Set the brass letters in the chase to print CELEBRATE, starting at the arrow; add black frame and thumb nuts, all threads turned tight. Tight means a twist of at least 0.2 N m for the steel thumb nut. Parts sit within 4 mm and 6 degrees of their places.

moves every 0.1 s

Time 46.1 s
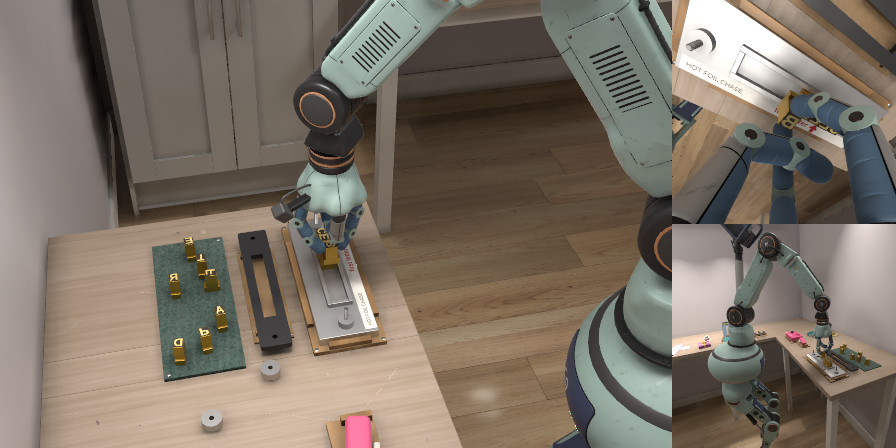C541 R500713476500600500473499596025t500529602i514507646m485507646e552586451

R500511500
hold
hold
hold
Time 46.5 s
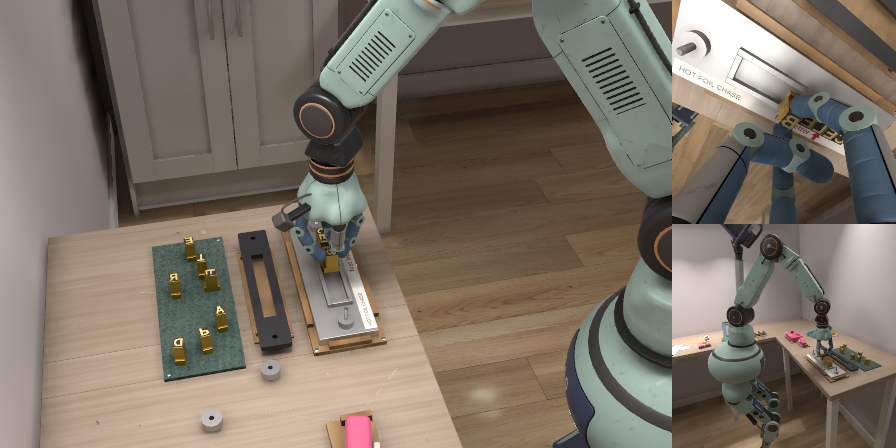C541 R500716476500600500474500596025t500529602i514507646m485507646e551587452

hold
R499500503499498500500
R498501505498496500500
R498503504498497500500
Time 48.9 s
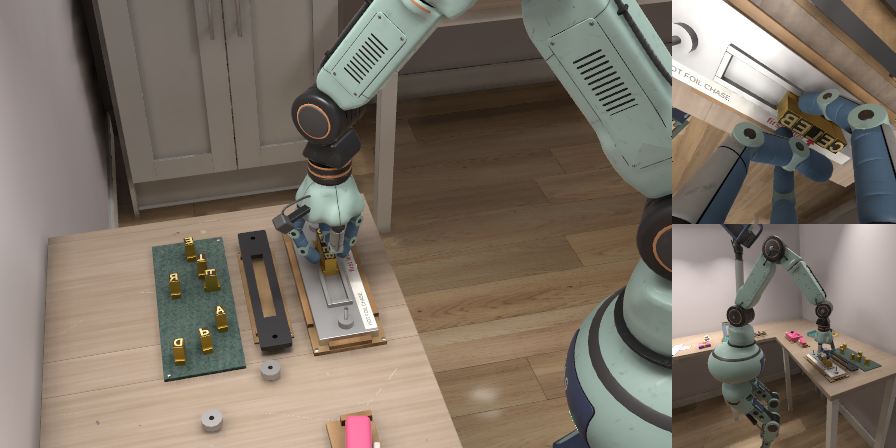C541 R500719478500600498470502595033t500529603i520511647m480511646e548589454

R498482500500501500500
R491484499500508500500t500500499
R480491497500517500500
R464496496500528500500
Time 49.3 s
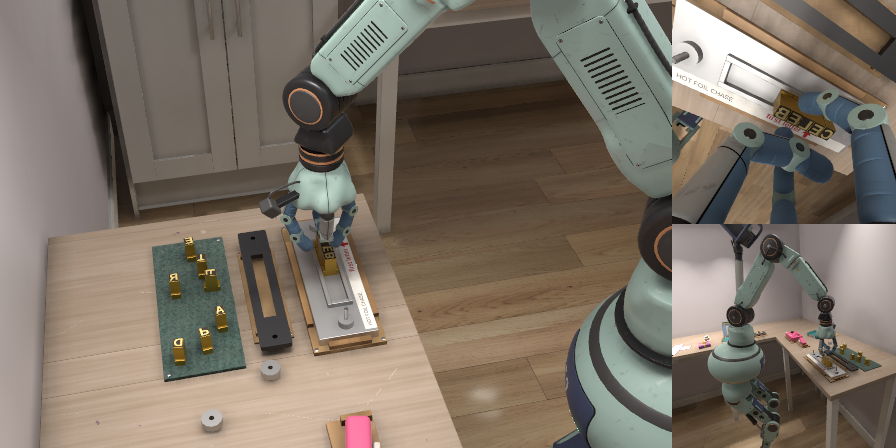C541 R495713478499600498483502598033t500529602i520511647m480511646e550588453

R452499495500538499500
R444501494500545499500t500500501
R440501494501549500500
R439501493501551500500
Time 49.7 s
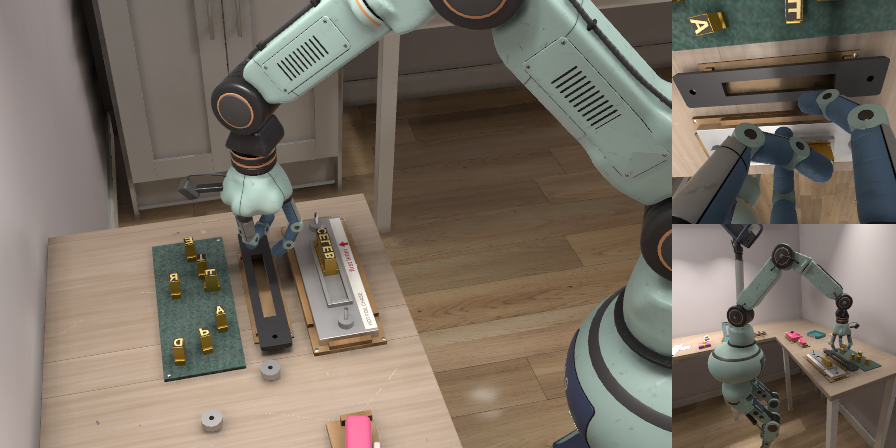C541 R475712475500600499538501593033t500528602i520511647m480511646e538599453

R441501493500549500500t500500499
R445501494500546500500t500500499
R451501495501541500500t500499500
R463501496501530501500t500500501
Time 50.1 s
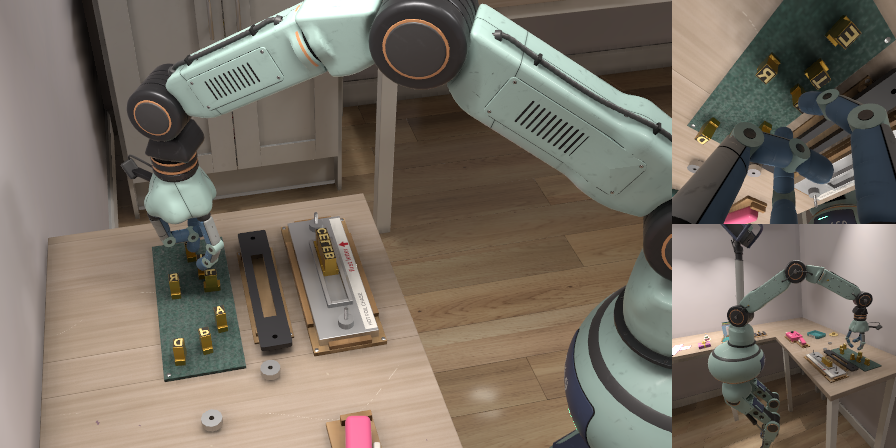C541 R448712472501600500592499538033t500529602i520511647m480511646e524616453

R477501497500519501500
R490501499500509501500
hold
Rt500500499
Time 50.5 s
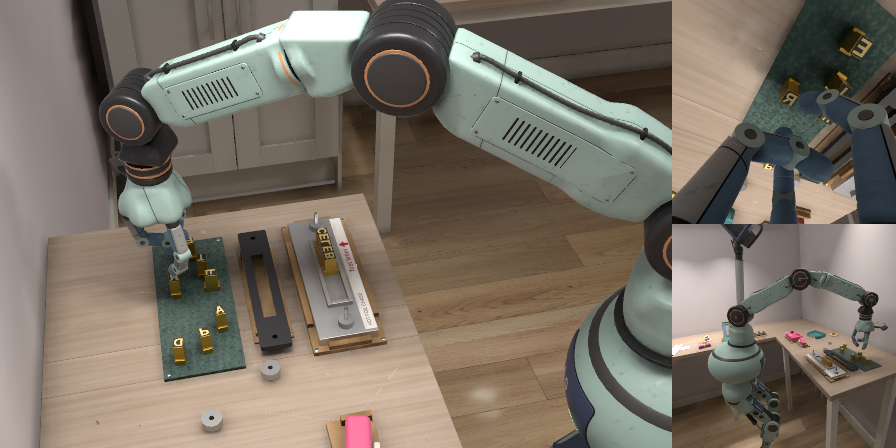C541 R442713471500600500598500522033t500529603i520511647m480511646e521622452

hold
hold
R497505501500502500500
R496511501500504500500t500500501
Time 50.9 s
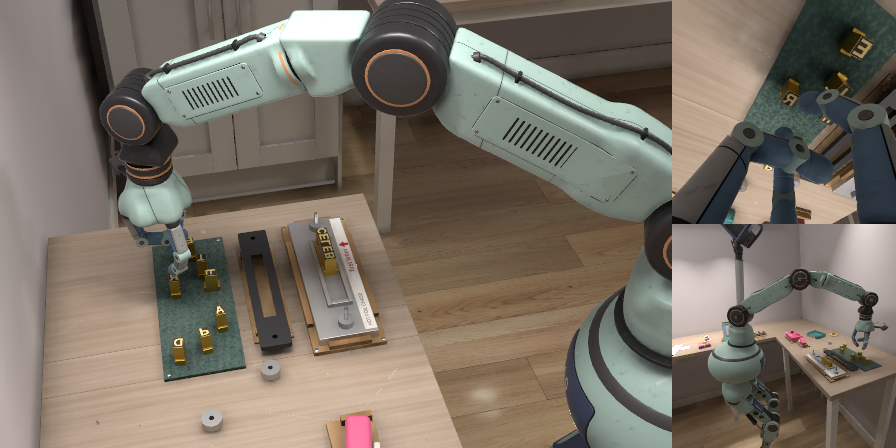C541 R441714472500600500598500521033t500529602i520511647m480511646e521623453

R497517500
R499520500
R500517500t500500499
R501512500t500500499
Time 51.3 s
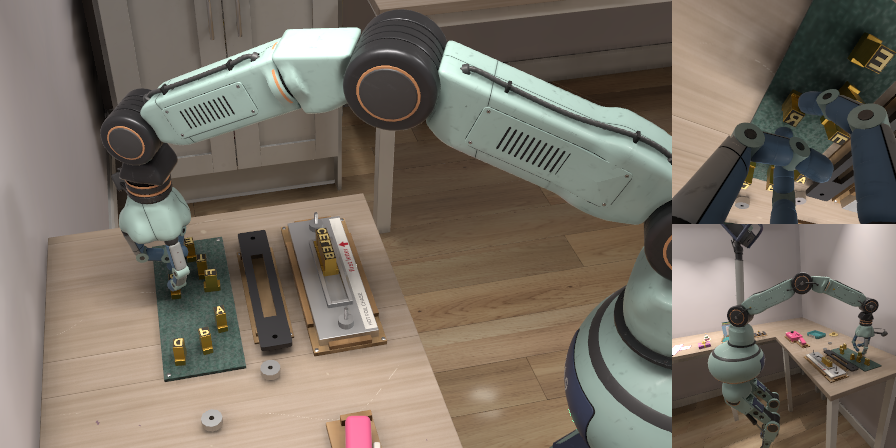C541 R440721472500600500598500518033t500529603i520511647m480511646e519627453

hold
hold
R500500500t500500501
hold
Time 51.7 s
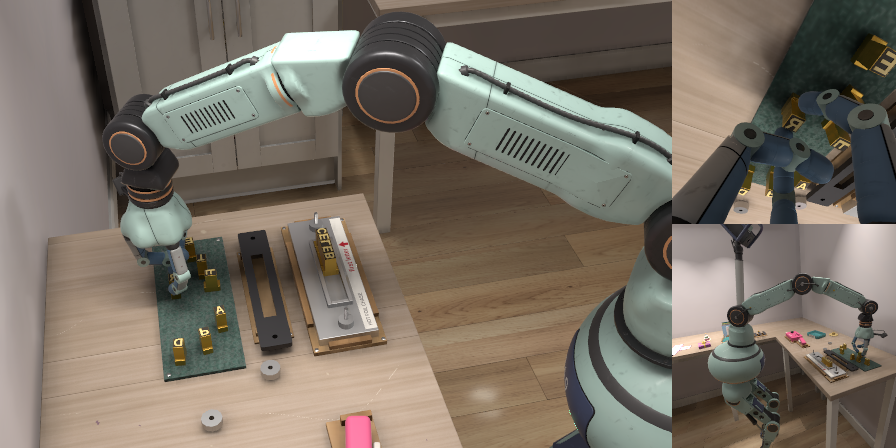C541 R440723472500600500598500518033t500529602i520511647m480511646e519628453

Ri497498500m503499500
Rt500500499i495498499m504498500
Rt500499500i495497499m504498500
Ri495497499m504497499
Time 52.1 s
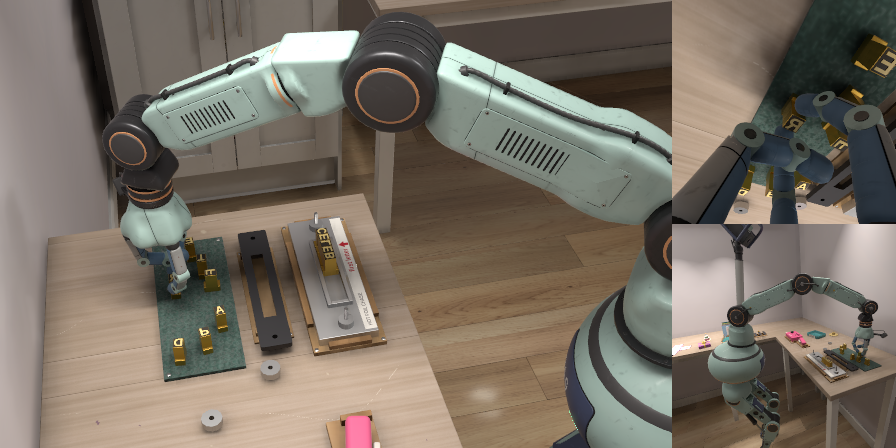C541 R440723472500600500598500518029t500529602i516509646m483510646e519628453

Ri495497499m505497499
Ri495497498m505497498
Ri494498498m505498498
hold
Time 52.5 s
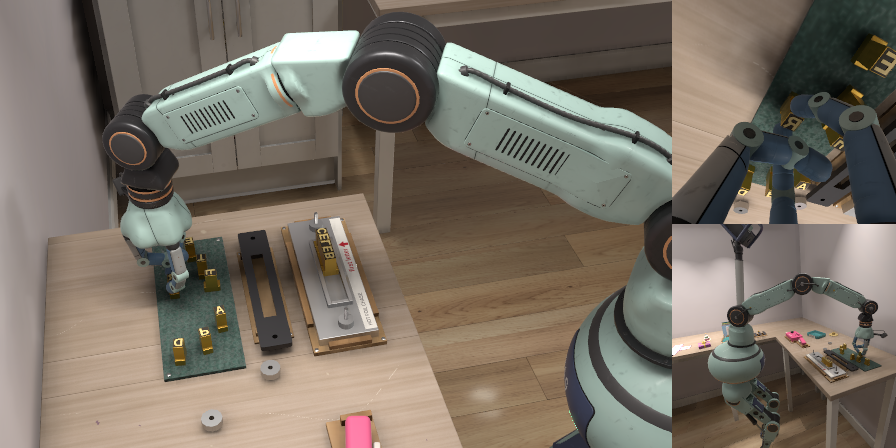C541 R440723472500600500598500518024t500528603i514507646m484508646e519628453

Rt500500499
hold
Rt500501500
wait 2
R500490500
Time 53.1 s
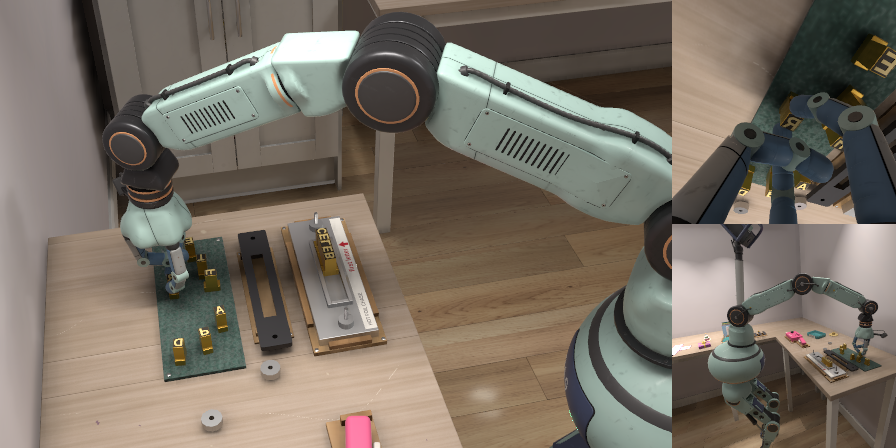C541 R440723472500600500598500518025t500529602i514507646m484507646e519628453

R500479500
R503470500499498500500
R508468500499494499500
R521477501500484500500
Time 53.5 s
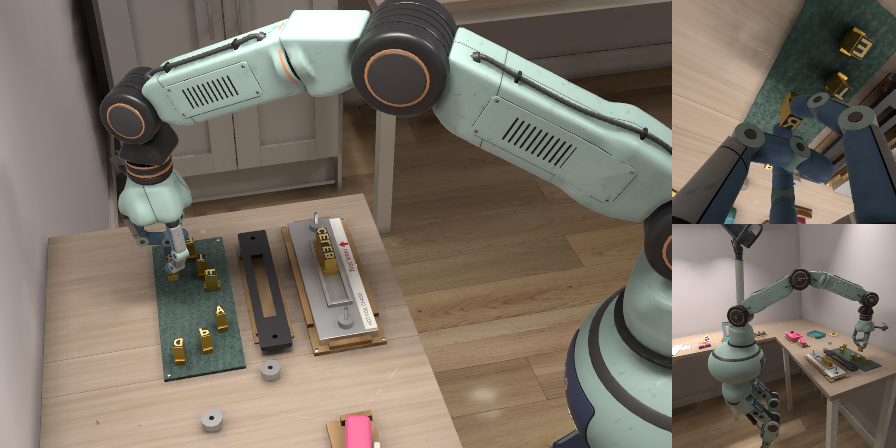C541 R441713472500600499598500521025t500529602i514507646m484507646e522621453

R535489501500473500500
R548497500500463500500
R558499501500456500500
R563499501500452500500
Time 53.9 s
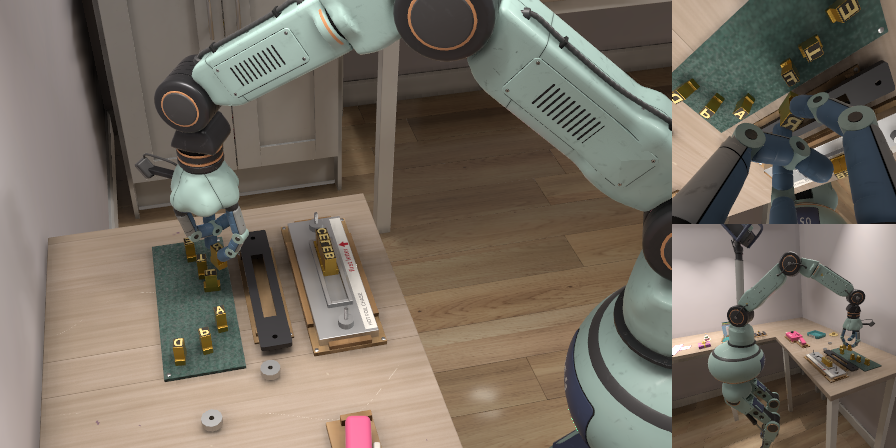C541 R462709472499600500572501569025t500529603i514507646m484507646e534602452

R563499501500452500500
R562499501500452499500
R559500501500454499500
R550500500500461499500
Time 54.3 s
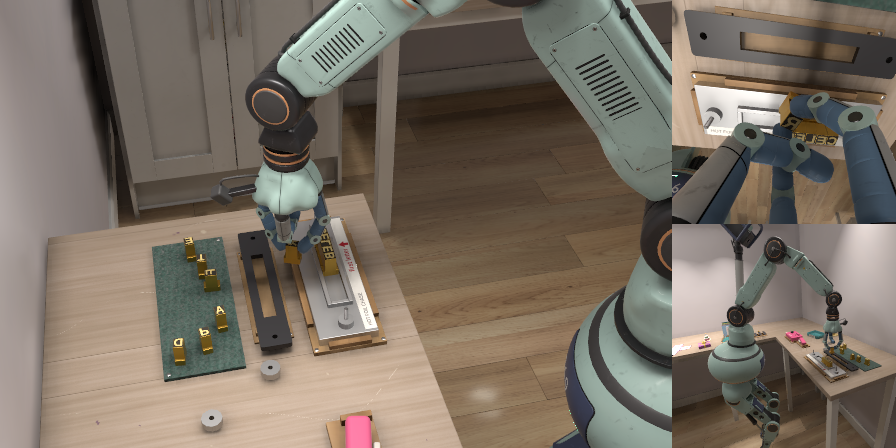C541 R486709473499600500517500598025t500529602i514507646m484507646e549588450

R539501500500470499500
R523507500500482499500
R510513501500492499500
R503515501500497499500
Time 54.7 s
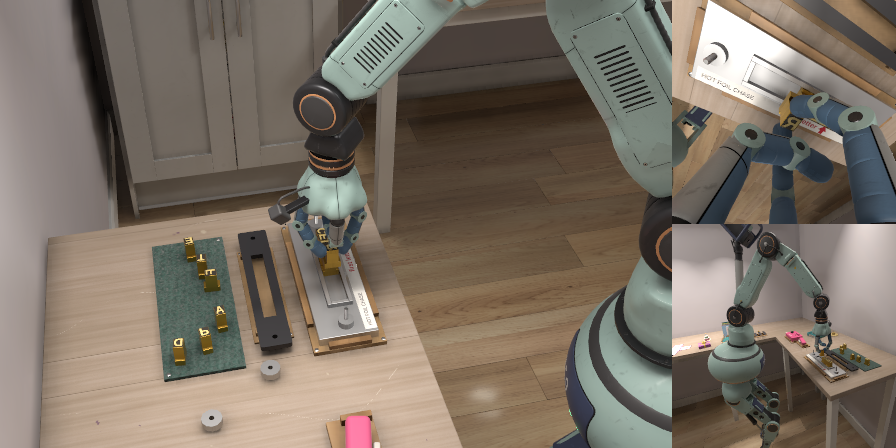C541 R500711473500600500479500598025t500529602i514507646m484507646e553585450

R500514500
R499508500
R500503500
hold
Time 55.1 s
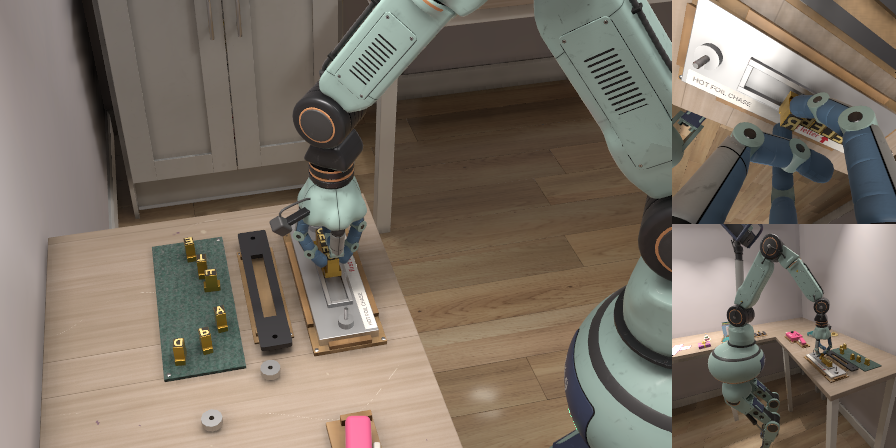C541 R501716473500600500477500597025t500529602i514507646m484507646e551587451

hold
hold
R499500500501499501500
R499501501
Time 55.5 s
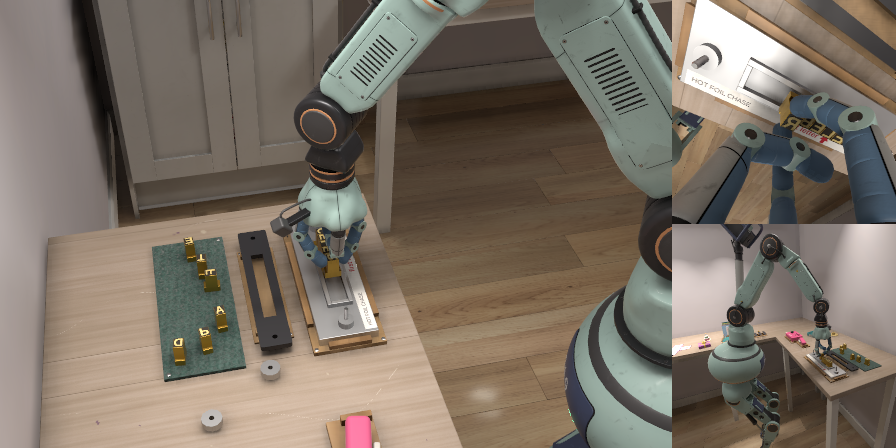C541 R501716473500600501477499597025t500529602i514507646m484507646e551587451

R499503501
R500505500
R500506501
R500505502
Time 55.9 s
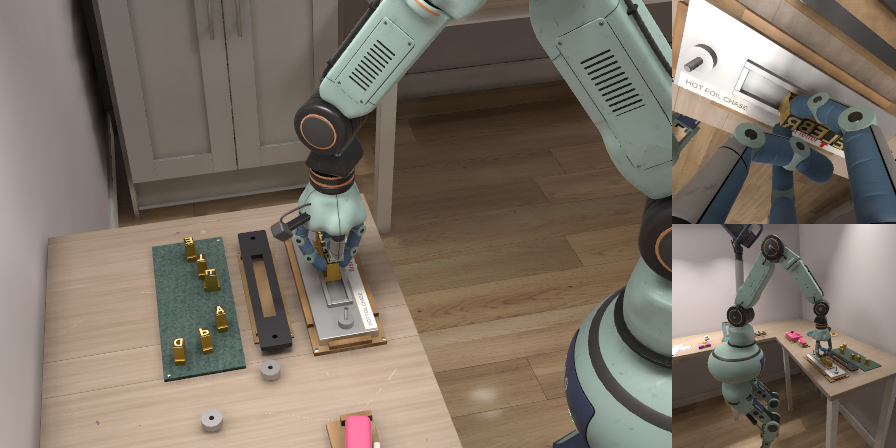C541 R500718473500600501477499597025t500529603i514507646m484507646e550588451

R499503502
R500502501501500500500
R500501500
hold
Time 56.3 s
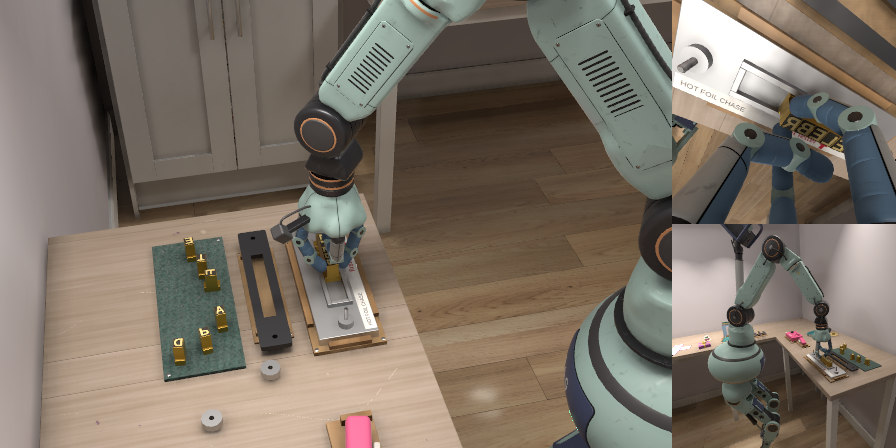C541 R500719474500600501477499597025t500529602i514506646m484507646e549588451

hold
hold
Ri503502500m497502500
hold
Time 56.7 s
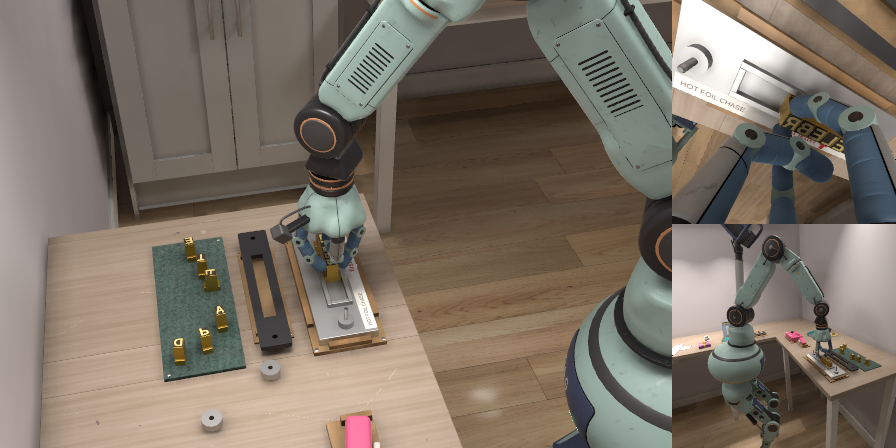C541 R500719474500600501477499597026t500529602i515507646m483508646e549588451

Rt500499499
Ri503502499m497502499
Rt500499500i504503500m497502500
Rt500500501i503503501m499502501
hold
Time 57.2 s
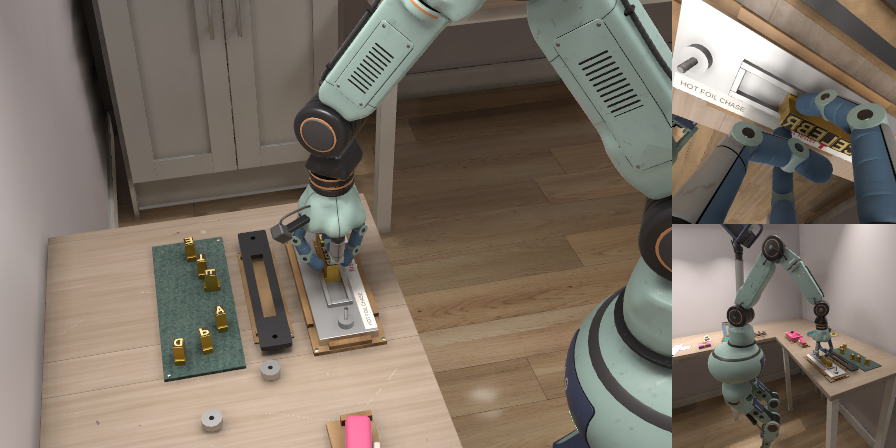C541 R500719474500600501477499597032t500528602i519510646m480510646e549588451

hold
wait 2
Rt500500499
Rm500501500
R500498500
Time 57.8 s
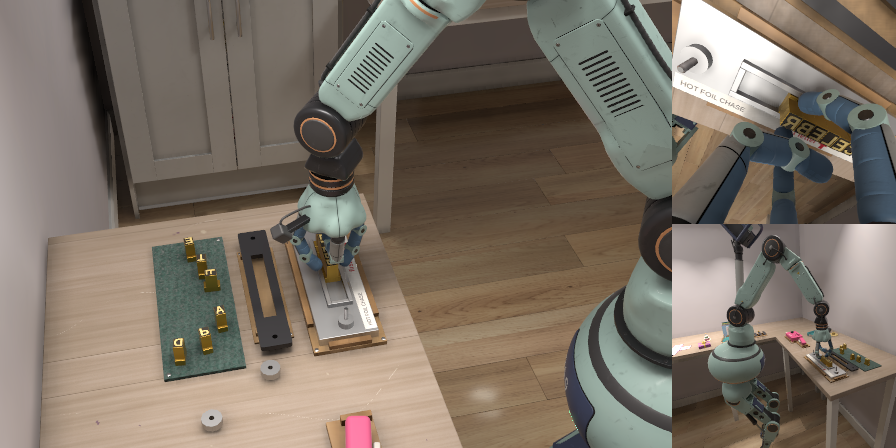C541 R500719474500600501477499597033t500528602i520511647m480511647e549588451

R500490500t500500501
R498482499500502500500t500500501
R490484495499511500500
R479491491499521500500
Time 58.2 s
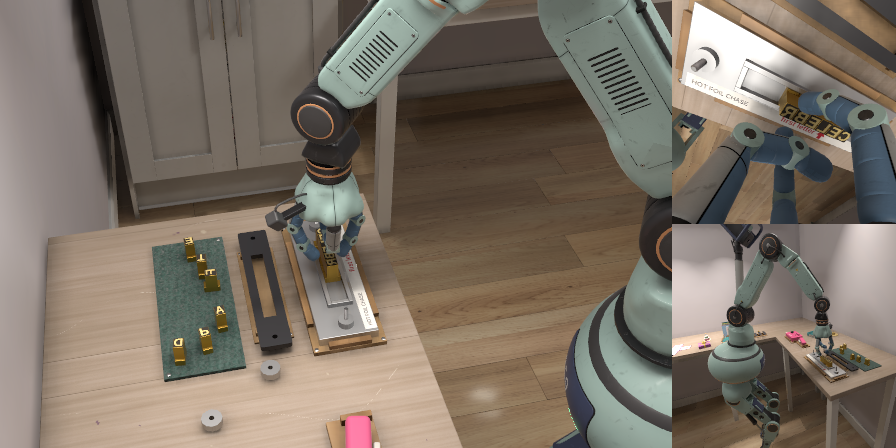C541 R498713473500600501484499599033t500528603i520511647m480512647e551586450

R466497485500534500500t500500499
R456500480500546499500
R451501478499551500500
R449501477500554500500t500500501
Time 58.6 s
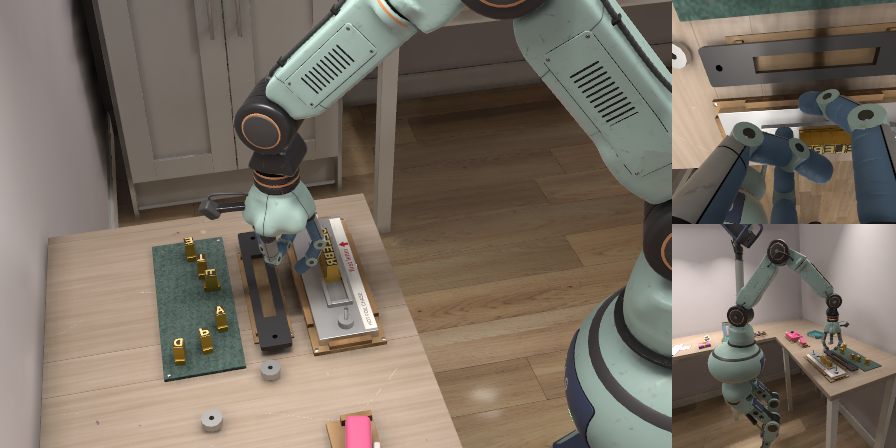C541 R481712465501600501545499589033t500528602i520511647m480512647e543592447

R451501478500553500500t500500501
R456501480500547501500
R467501485500535501500
R480501491500523501500t500500499
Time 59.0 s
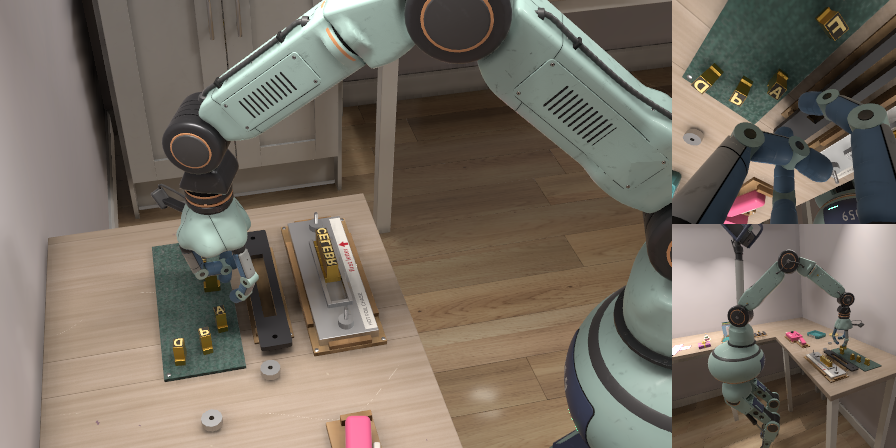C541 R462713456501600500591499540033t500528603i520511647m480512647e533602444

R491501496500511501500
hold
hold
Rt500500501
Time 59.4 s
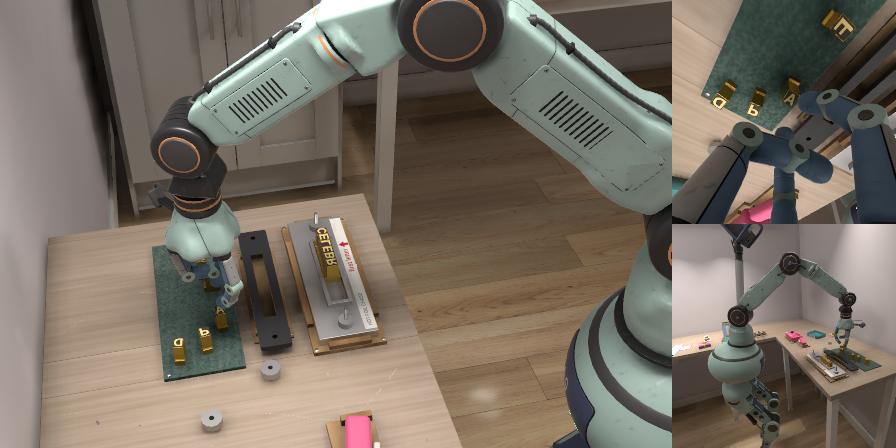C541 R460713455500600500595500531033t500528602i520511647m480512647e531604444

hold
R500500500
R500501500t500500499
R499506500
R498512500499500500500t500500499
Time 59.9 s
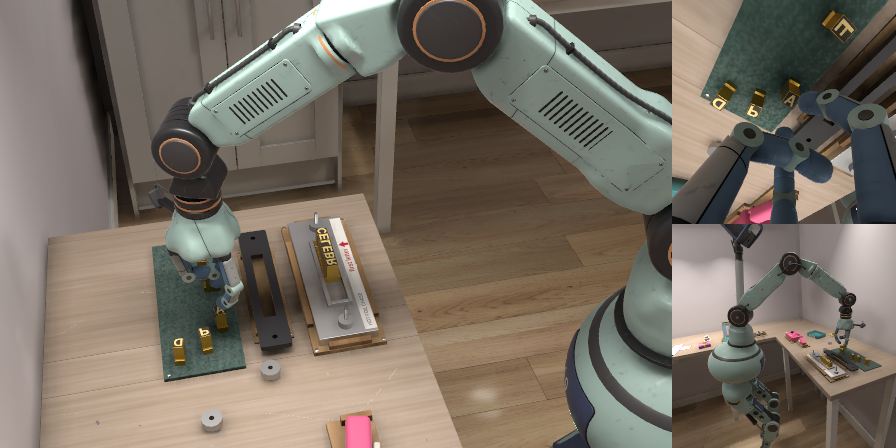C541 R459714455500600500595500531033t500528602i520511647m480512647e531604444

R499517499t500500501
R500519500t500500501
R500517500
R500511500
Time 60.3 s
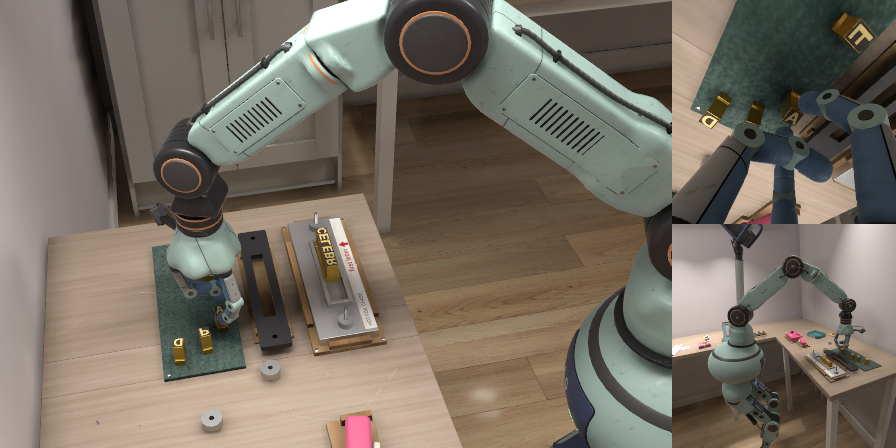C541 R459721455500600499595500531033t500528603i520511647m480512647e528608445

R500506500t500500499
hold
Rt500500501
Rt500500501
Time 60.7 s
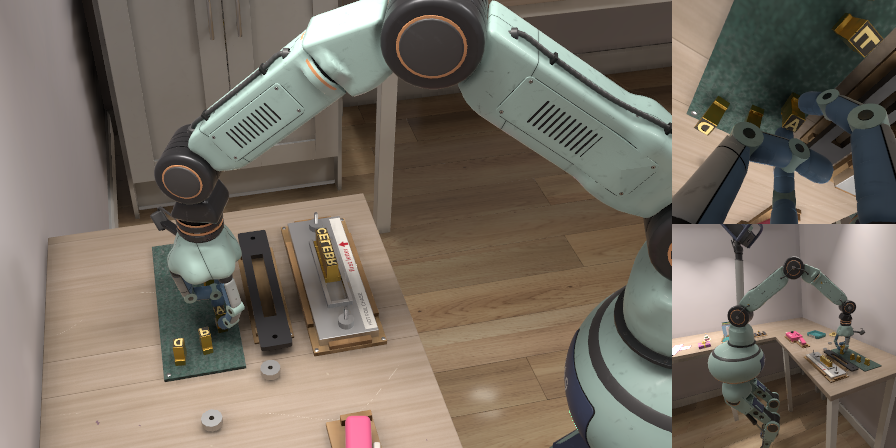C541 R459723455500600499595500531033t500528602i520511647m480512647e528609445

Ri497498501m503498501
Ri495498499m505497499
Ri495497499
Rt500500499i494497498m506496498
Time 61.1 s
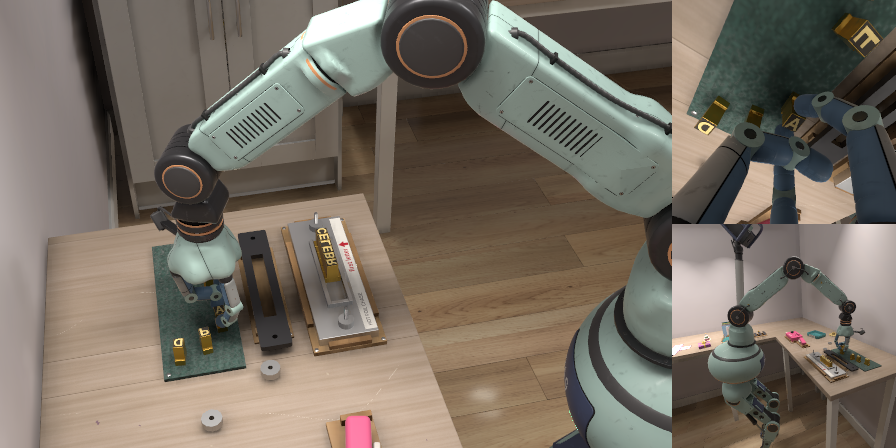C541 R459723455500600499595500531028t500528603i516509646m484510647e528609445

Ri495497498m505497498
Ri495497498m506497498
Ri494498498
hold
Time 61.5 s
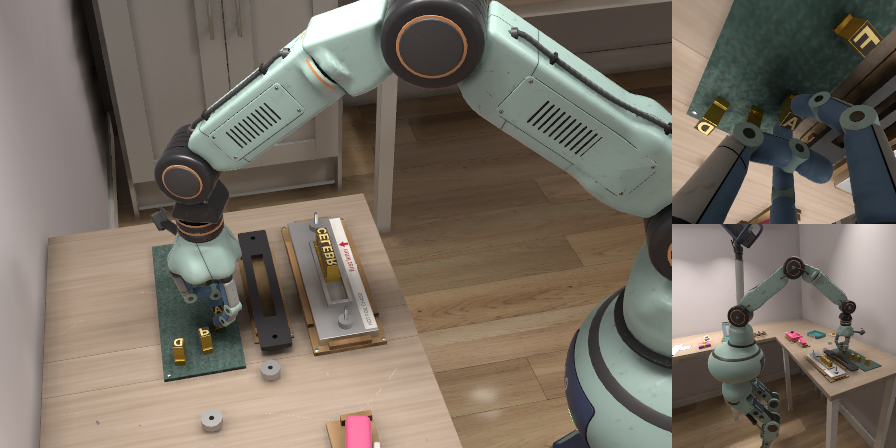C541 R459723455500600499595500531025t500528602i515507646m485507646e528609445

hold
hold
R500488500
R500476500
